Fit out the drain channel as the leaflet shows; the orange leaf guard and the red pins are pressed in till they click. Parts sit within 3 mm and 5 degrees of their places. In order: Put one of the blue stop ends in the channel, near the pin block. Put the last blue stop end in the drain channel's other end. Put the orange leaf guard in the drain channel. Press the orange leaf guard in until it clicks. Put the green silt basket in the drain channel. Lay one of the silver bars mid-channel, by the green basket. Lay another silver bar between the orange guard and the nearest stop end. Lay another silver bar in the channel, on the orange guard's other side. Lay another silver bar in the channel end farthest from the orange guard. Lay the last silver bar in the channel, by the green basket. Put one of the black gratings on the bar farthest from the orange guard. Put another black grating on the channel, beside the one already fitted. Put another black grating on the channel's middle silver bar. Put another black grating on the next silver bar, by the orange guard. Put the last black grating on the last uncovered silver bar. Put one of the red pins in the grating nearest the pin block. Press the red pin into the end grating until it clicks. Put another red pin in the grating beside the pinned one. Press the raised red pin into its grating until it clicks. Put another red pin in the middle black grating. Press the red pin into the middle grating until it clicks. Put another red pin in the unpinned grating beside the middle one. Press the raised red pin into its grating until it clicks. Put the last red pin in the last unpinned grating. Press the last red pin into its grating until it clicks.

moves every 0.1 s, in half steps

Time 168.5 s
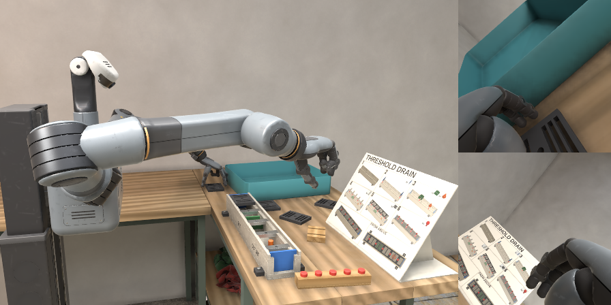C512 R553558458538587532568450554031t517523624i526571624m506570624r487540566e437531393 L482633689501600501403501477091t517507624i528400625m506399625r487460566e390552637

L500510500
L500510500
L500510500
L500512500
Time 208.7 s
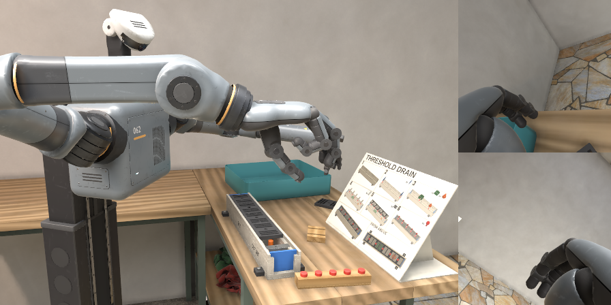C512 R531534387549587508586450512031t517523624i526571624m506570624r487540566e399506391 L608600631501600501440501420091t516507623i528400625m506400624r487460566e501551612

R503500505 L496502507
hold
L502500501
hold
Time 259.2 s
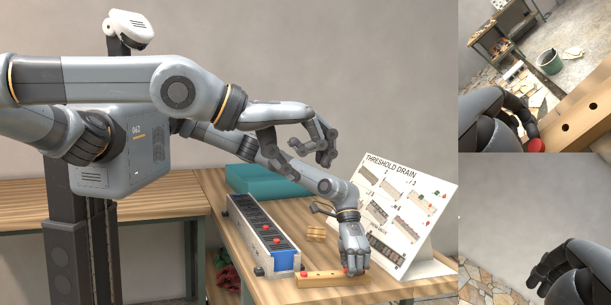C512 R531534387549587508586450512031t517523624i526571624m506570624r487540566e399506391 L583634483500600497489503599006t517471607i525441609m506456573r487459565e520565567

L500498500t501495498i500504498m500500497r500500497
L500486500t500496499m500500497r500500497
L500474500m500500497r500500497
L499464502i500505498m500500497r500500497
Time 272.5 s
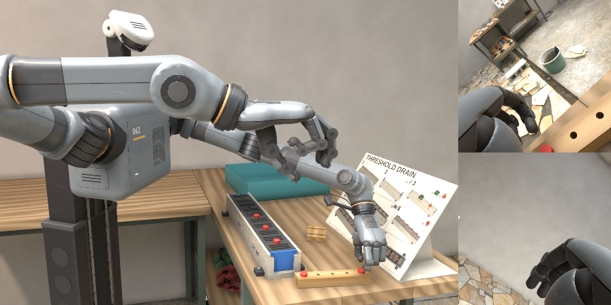C512 R531534387549587507586450512031t517523624i526571624m506570624r487540566e399507391 L593628484500600498488502599016t518476607i526431609m506456575r487460566e522562558

hold
hold
L499502502
L499506502
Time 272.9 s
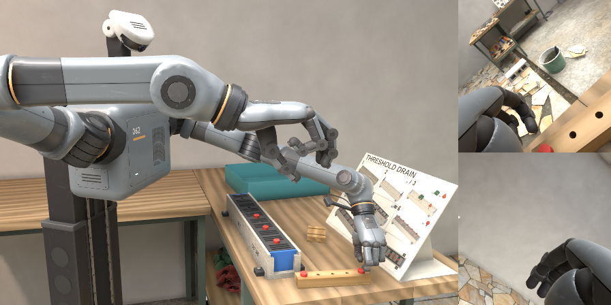C512 R531534387549587508586450512031t517523624i526571624m506570624r487540566e399507391 L593629484500600498488502599016t518476607i526431609m506456575r487460566e522562559

L500508503
L500508500
L500510500
L500510500
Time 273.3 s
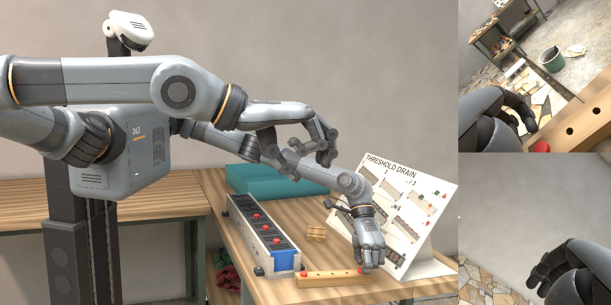C512 R531534387549587508586450512031t517523624i526571624m506570624r487540566e399507391 L593631484500600498488502599016t518476607i526431609m506456575r487460566e521563558

L500510500
L500508500498500499500
L500508500
L502510501
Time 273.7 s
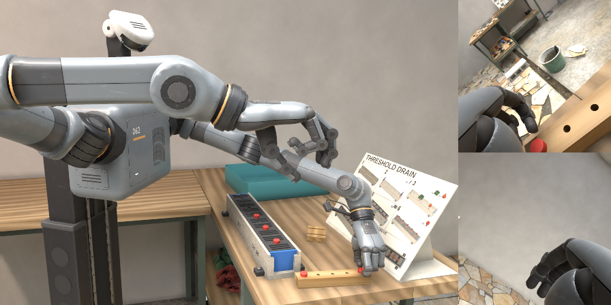C512 R531534387549587508586450512031t517523624i526571624m506570624r487540566e399507391 L593633484501600497489503599016t518476607i526431609m506456575r487460566e521564557

L500510500
L500510500
L498508499t500502500i500501499
L500498500t500497500i499506498m500500498r500500499
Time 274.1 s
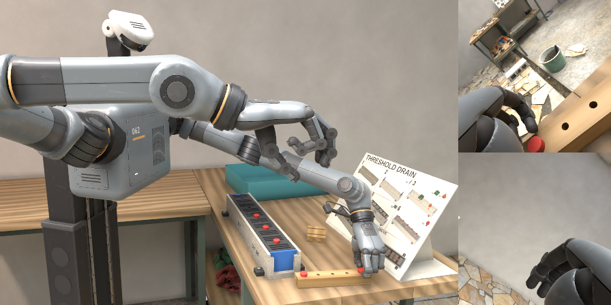C512 R531534387549587508586450512031t517523624i526571624m506570624r487540566e399507391 L593634484501600497488503599016t517476606i526432609m506456575r487460566e521564556

L500498500t501492498i499510496m500500497r500500497
Lt501489497i499510496m500500497
Lt501490497m500500497r500500497
Lt501492498i500507498m500500497r500500497
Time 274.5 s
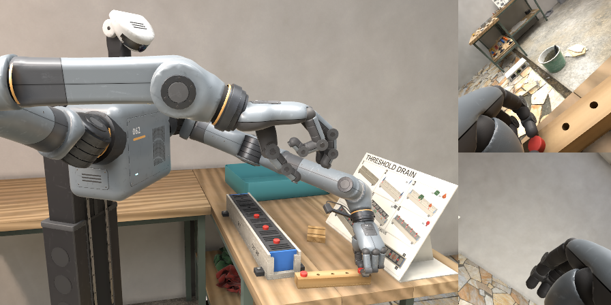C512 R531534387549587508586450512031t517523624i526571624m506570624r487540566e399507391 L593634484501600497488503599005t518469606i525439606m506456571r487460563e521564556

Lm500500497r500500497
Lt501495499i500506499m500500497r500500497
Lt501500500i500502500m500500497r500500497
L499498502m500500497
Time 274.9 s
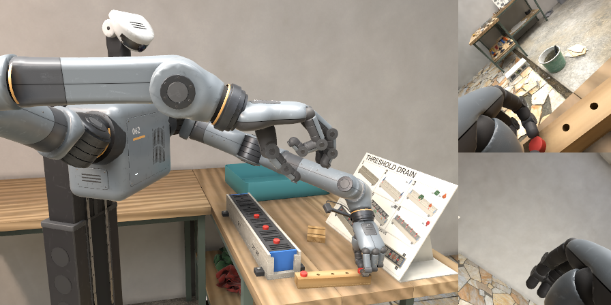C512 R531534387549587508586450512031t517523624i526571624m506570624r487540566e399507391 L593634484501600497489503599005t518470607i525440607m506456567r487460559e521564556

L499486502t500498499i500504499m500500497r500499498
L500474500t500496499m500500497r500499498
L502462501
L495452506500502500500i500504499m500499498r500499499
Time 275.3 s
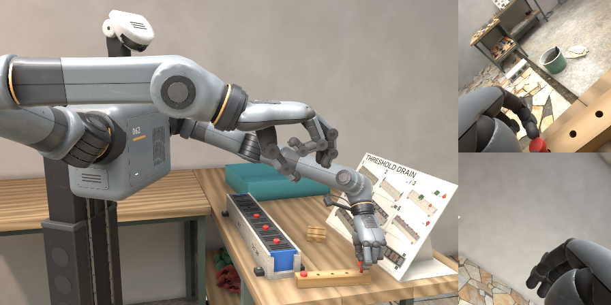C512 R531534387549587508586450512031t517523624i526571624m506570624r487540566e399507391 L593627484501600497489503599005t517470607i525440608m506456564r487459557e521563559

L481436526500508500500t501496499m500499499r500498499
L460434550500514500500
L438454579499522502500t501495499i500505498e486486606
L424478596500528503500e472488610
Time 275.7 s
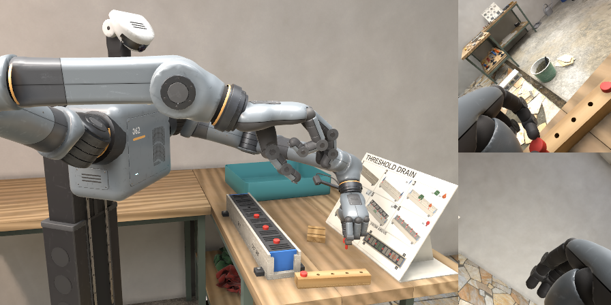C512 R531534387549587508586450512031t517523624i526571624m506570624r487540566e399507391 L582616497501600497501503600005t517470607i525441608m506455563r486457556e520559577

L419488602502530501500e462490607
L419490602500532503500e455488599
L419490602500532503500e455476590
L419488602500532503500e447472587
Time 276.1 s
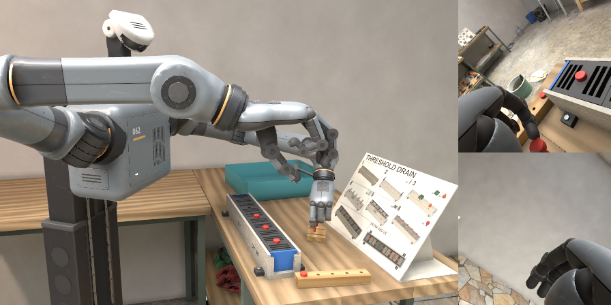C512 R531534387549587508586450512031t517523624i526571624m506570624r487540566e399507391 L565613519500600497524502597005t517469608i525441609m506455563r486457556e511556600

L416488602500532503500e443466580
L416490602500530503500
L419488602502530501500
L419488602500532503500
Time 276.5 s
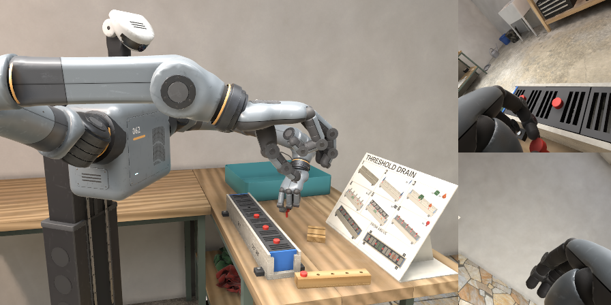C512 R531534387549587508586450512031t517523624i526571624m506570624r487540566e399507391 L547610541500600498546502589005t517469608i525441609m506455563r486457556e497546616

L417488603500532503500
L419490602500530503500
L420490600500530503500
L422492594500530503500
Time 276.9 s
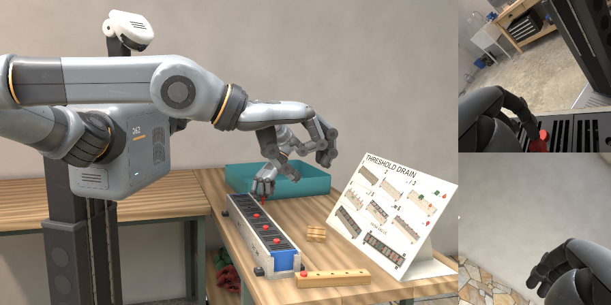C512 R531534387549587508586450512031t517523624i526571624m506570624r487540566e399507391 L529608563499600498564502576005t517469608i525441609m506455563r486457556e483528625

L434504580500526503500
L450518562500518503500
L473530535502510501500
L492532512
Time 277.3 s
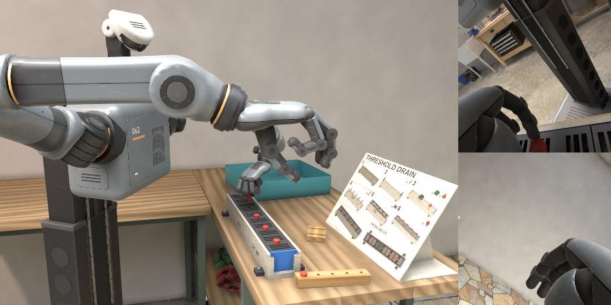C512 R531534387549587508586450512031t517523624i526571624m506570624r487540566e399507391 L519612573498600498573502568005t517469608i525441609m506455563r486457556e477516624

L500520503
L500506503500500500500
hold
L498498499
